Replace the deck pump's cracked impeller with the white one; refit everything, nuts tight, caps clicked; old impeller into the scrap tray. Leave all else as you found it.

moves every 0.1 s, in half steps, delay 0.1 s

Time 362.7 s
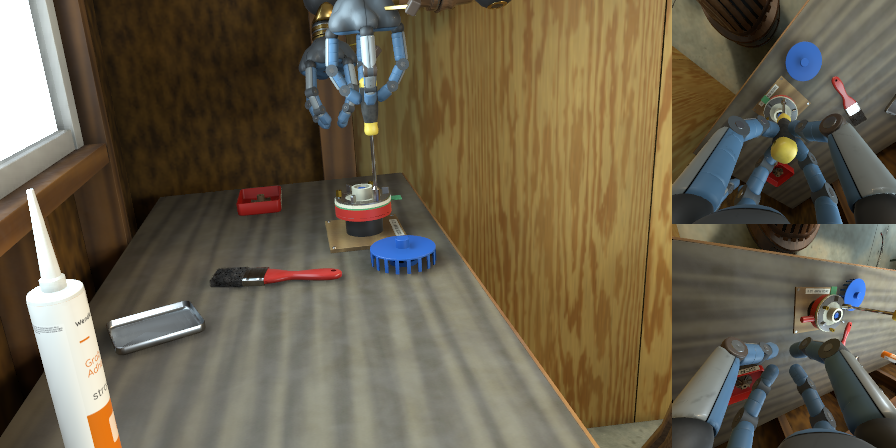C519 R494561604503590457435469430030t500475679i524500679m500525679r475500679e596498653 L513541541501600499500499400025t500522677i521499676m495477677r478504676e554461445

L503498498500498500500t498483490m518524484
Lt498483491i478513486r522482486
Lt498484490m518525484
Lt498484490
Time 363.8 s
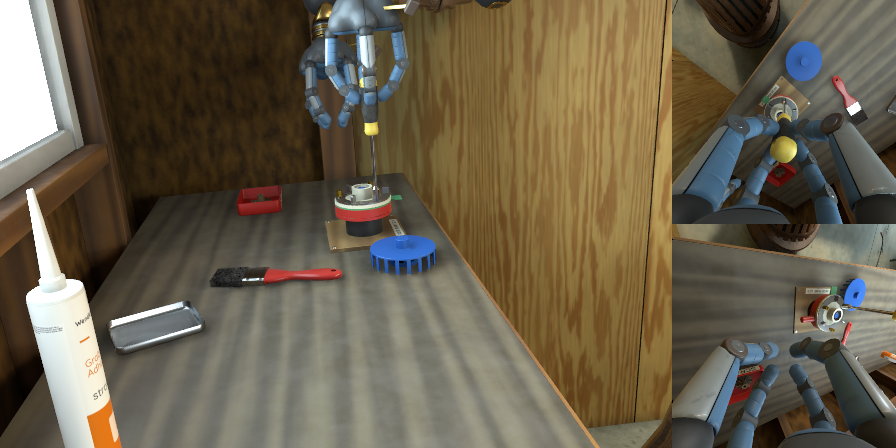C519 R494561604503590457435469430030t500475679i524500679m500525679r475500679e596498653 L513541541501600499501499400030t500524678i523500677m495475678r477503677e554461445

Lt500503499i503501499m501498499r498499499
Lm500498500r498499500
Lt500502502i503499502m503499502r496497503
Lt500500502i500499503m503501502r499498503
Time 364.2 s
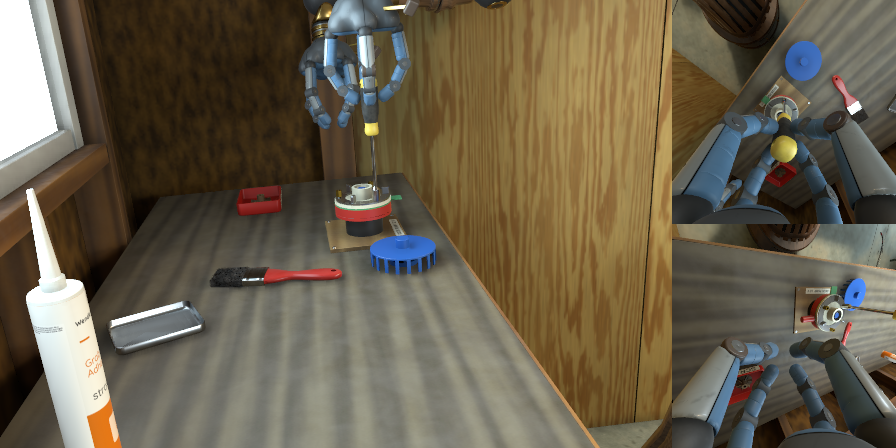C519 R494561604503590457435469430030t500475679i524500679m500525679r475500679e596498653 L513541541501600499500499400034t500527677i526501676m497473677r475502676e554461445

Lt500498502m503503501r501499502
Lt500496500i496500500m501505500r505500500
Lt500498499i497500498m500504498r504500498
Lt500493497i489500495m500511495r511500495
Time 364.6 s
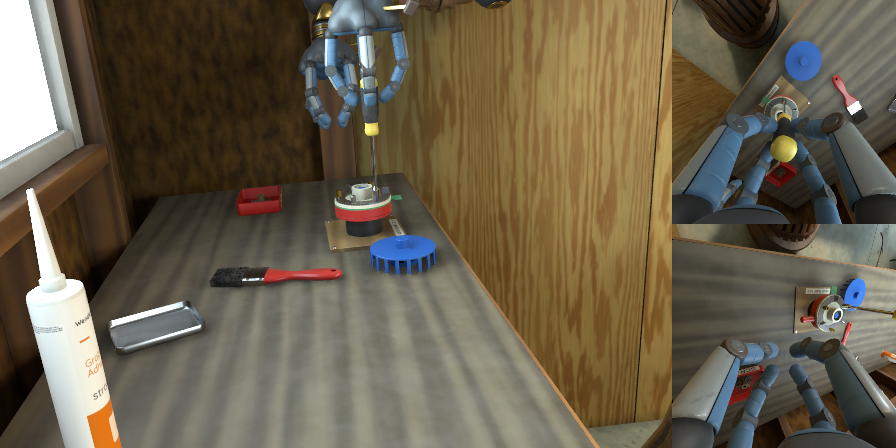C519 R494561604503590457435469430030t500475679i524500679m500525679r475500679e596498653 L513541541501600499500499400031t500526679i526500679m500474679r475500679e554461445

Lt500487493i482500490m500519489r518500490
Lt500484491i479500488m500523487r521500488
Lt500485492i480500489
Lr519500489
hold
Lm501521488
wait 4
L503494498
hold
hold
L505494496500494500500t500483491i477500487m501525486r523500487
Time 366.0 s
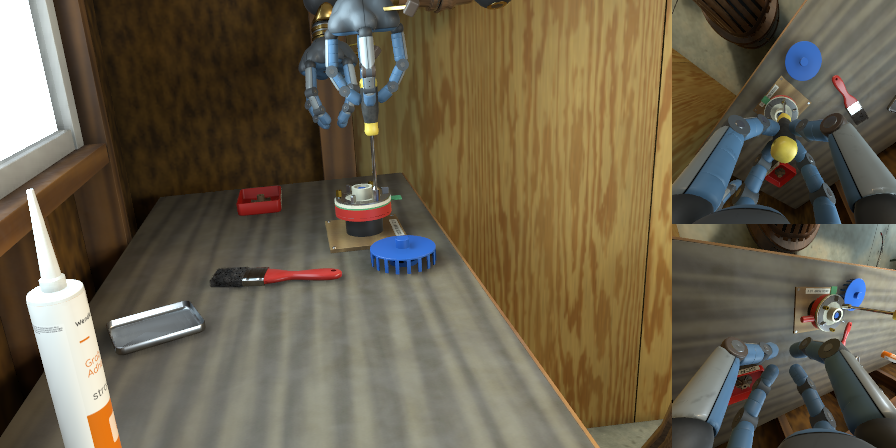C519 R494561604503590457435469430030t500475679i524500679m500525679r475500679e596498653 L513541541501600499501499400027t500523678i522500677m499477678r479500677e554461445

L505492496500488500500t500481489i474500484m501528483r526500484
L503488498i473500484m501529482r527500483
L503484498
L504478499
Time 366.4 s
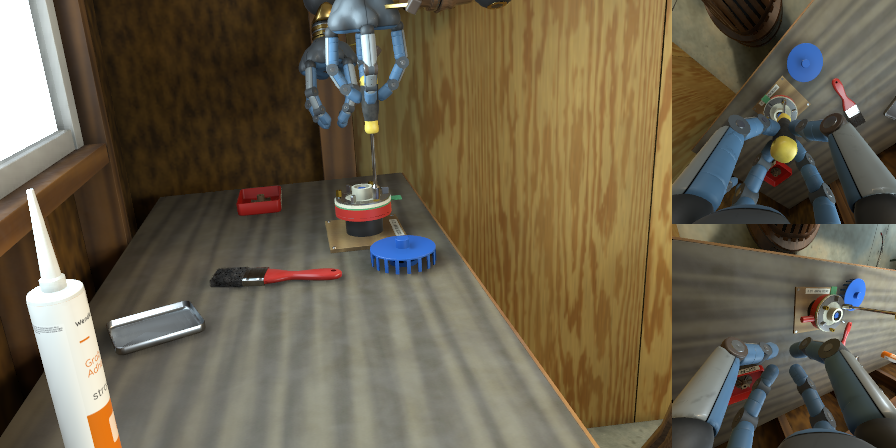C519 R494561604503590457435469430030t500475679i524500679m500525679r475500679e596498653 L513539541501600499506499400026t500523678i522500677m500477678r479500677e554461445

L503474498501496502500e500484507
L505472496502476503500
L508472494502454503500
L510480493506436505500e499490488
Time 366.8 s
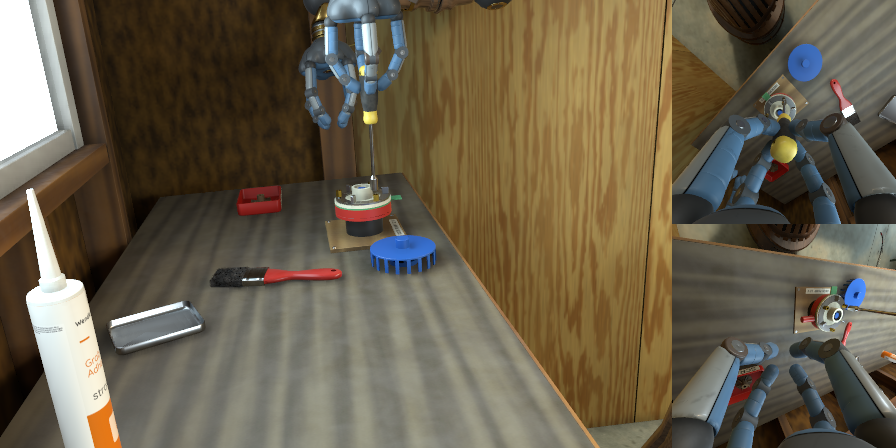C519 R494561604503590457435469430030t500475679i524500679m500525679r475500679e596498653 L513534541500600500519501402026t500523678i522500677m500477678r479500677e554457443

L507488492510426510500e499492478
L504492492513422511500e499498476
L498498494517420510500e500506473
L495502496520420507500i473499483m500529482r526501483
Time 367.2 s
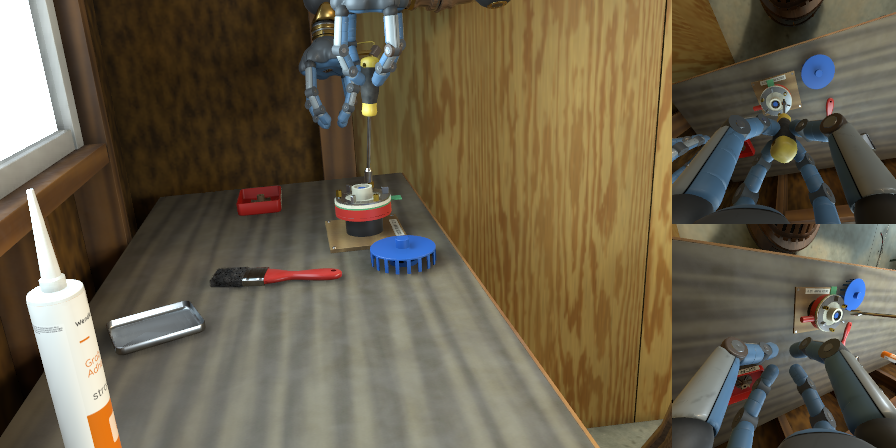C519 R494561603503590457435469430030t500475679i524500679m500525679r475500679e596498653 L513532540491599506568510427026t500523678i522500677m500477678r479500677e554456436

L493502498522420506500e501516474
L493506498524420505500e499542476
L492506499526416501500
L490508503528414497500
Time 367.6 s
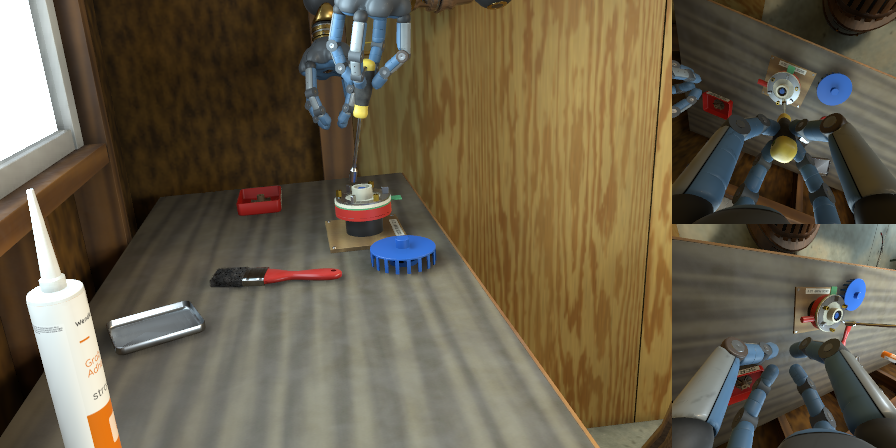C519 R494561604503590457435469430030t500475679i524500679m500525679r475500679e596498653 L511534541481597514596522483026t500523678i522500677m500477678r479500677e554463430

L490510503524420495500
L497514500517434493500
L502512499511454492500
L502504499506480498500
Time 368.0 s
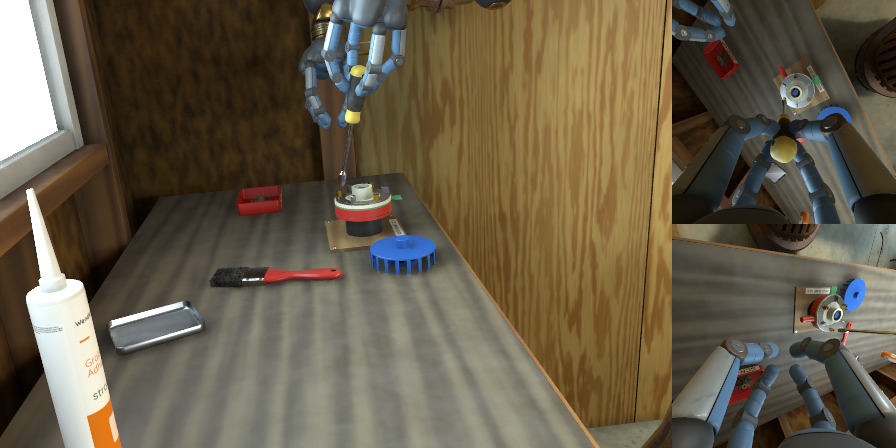C519 R494561604503590457435469430030t500475679i524500679m500525679r475500679e596498653 L508537541477596516591515539026t500523678i522500677m500477678r479500677e555470429

Lt500480488r526502484
hold
L503498498500500500500
L503498498
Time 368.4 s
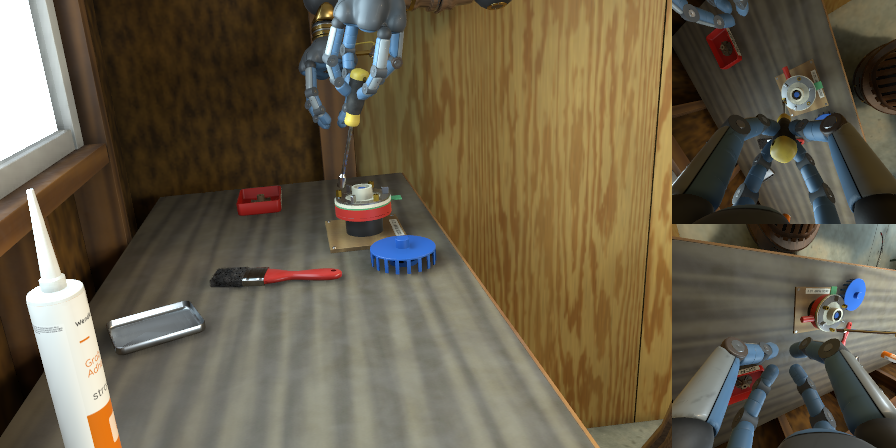C519 R494561603503590457435469430030t500475679i524500679m500525679r475500679e596498653 L508537541476596516589514544026t500523678i522500677m500477678r479500677e555470429

Le499492508
hold
hold
hold
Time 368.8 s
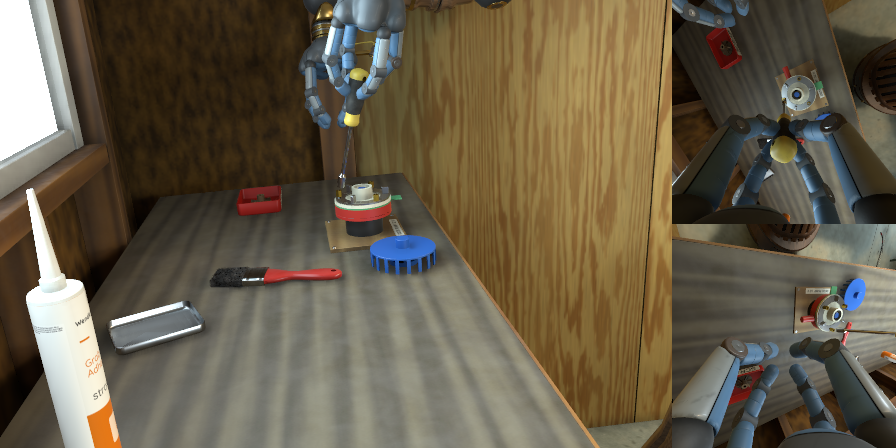C519 R494561604503590457435469430030t500475679i524500679m500525679r475500679e596498653 L508537541476596516589514544026t500523678i522500677m500477678r479500677e555469429

hold
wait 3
L503500498
hold
hold
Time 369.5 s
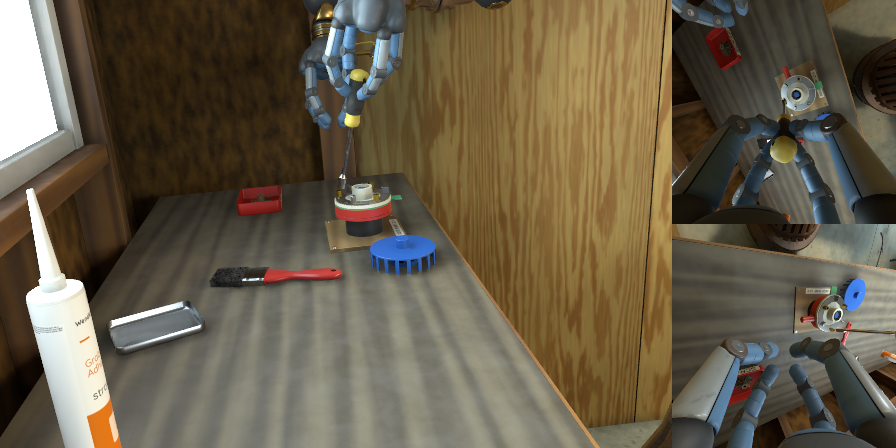C519 R494561604503590457435469430030t500475679i524500679m500525679r475500679e596498653 L508538541476596516589514544026t500523678i522500677m500477678r479500677e555469429

hold
L505498496495528506500
L504500495488556511500
L502500493487566512500e501490494
L502500493488568511500
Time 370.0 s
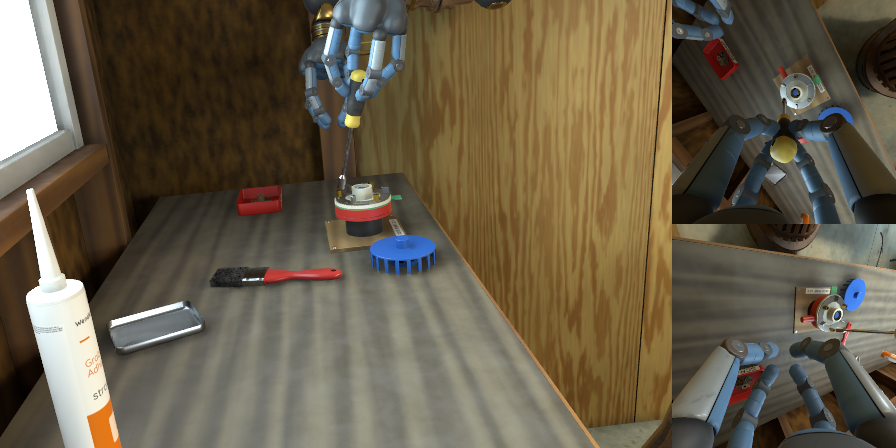C519 R494561604503590457435469430030t500475679i524500679m500525679r475500679e596498653 L508538541476596517596521517026t500523678i522500677m500477678r479500677e555468427

L502500493488564511500
L501502494488556511500e500494497
L499500496493534508500i472498483m499529483r526503485
hold
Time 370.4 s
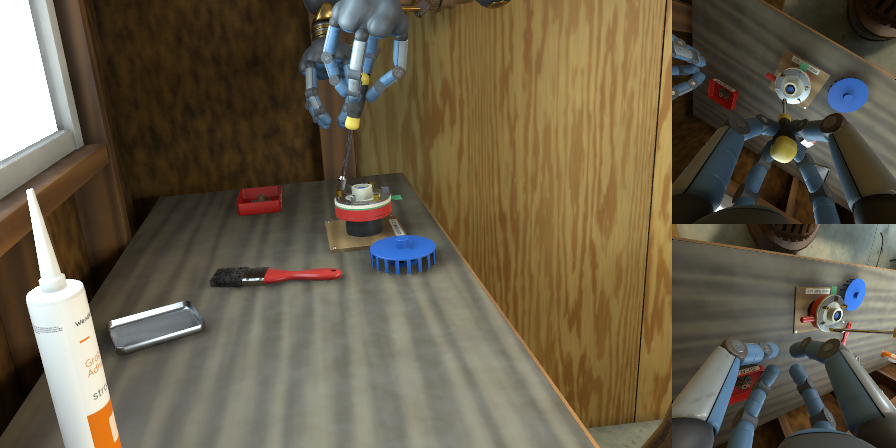C519 R494561603503590457435469430030t500475679i524500679m500525679r475500679e596498653 L508539540477595520593528475026t500523678i522500677m500477678r479500677e555466426

hold
L503496498500500500500
Li473499483m501529482r527503483
hold
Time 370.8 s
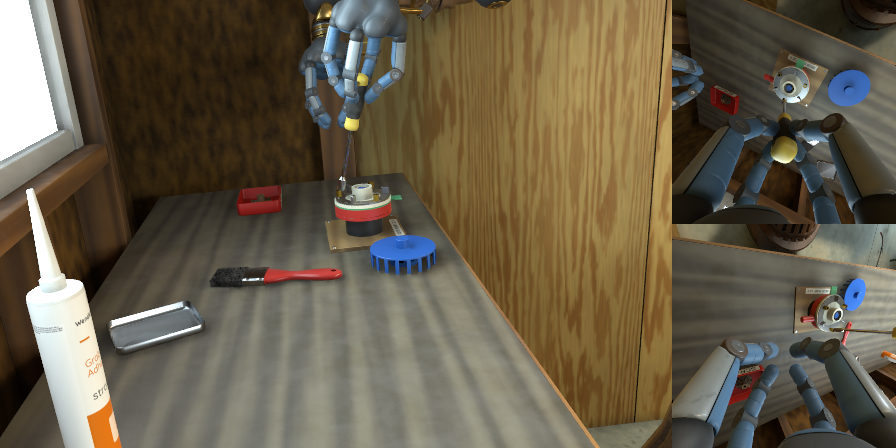C519 R494561604503590457435469430030t500475679i524500679m500525679r475500679e596498653 L508539540477595520591528470026t500523678i521500677m499477678r479501677e555466426

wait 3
L506500498
L506502498500500503500
L504502499
L503500500
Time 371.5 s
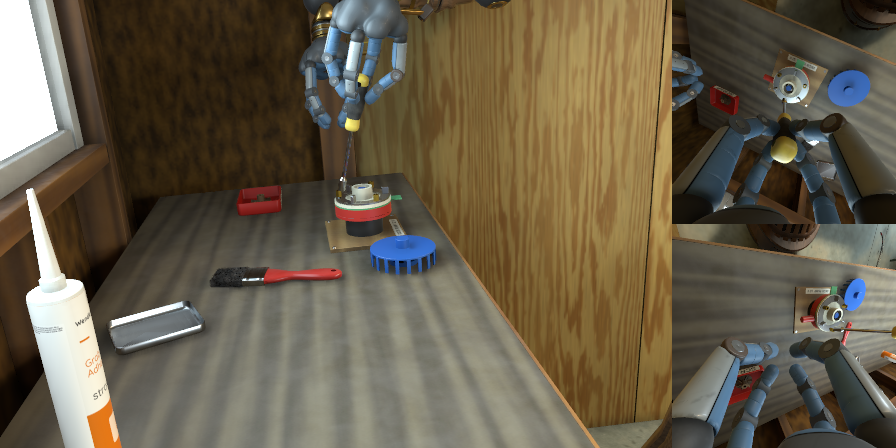C519 R494561604503590457435469430030t500475679i524500679m500525679r475500679e596498653 L508539540477595519591529470026t500523678i521500677m499477678r479501677e555466426

L498498501
L495496504498504501500
L494496505494522505500
L494496505491534509500e497488517
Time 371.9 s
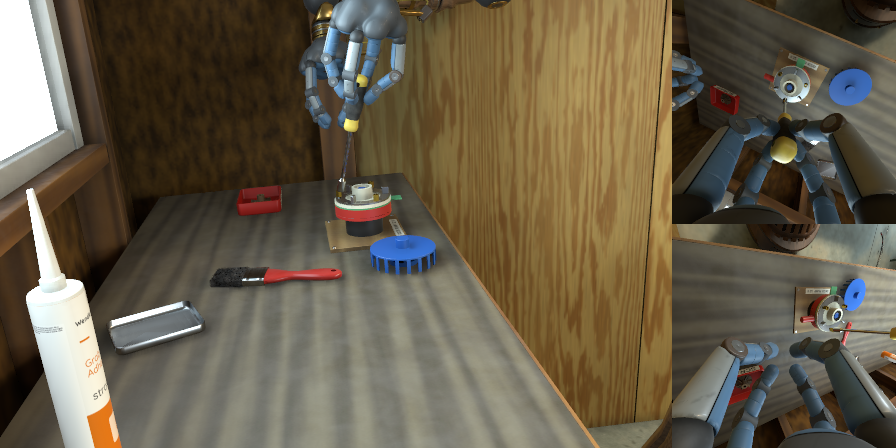C519 R494561603503590457435469430030t500475679i524500679m500525679r475500679e596498653 L507539541476595519590529469026t500523678i521500677m499477678r479501677e555466427

L500498503500506503500
L502498499508468494500
L500498500513444488500
L497496502515438487500e499514518
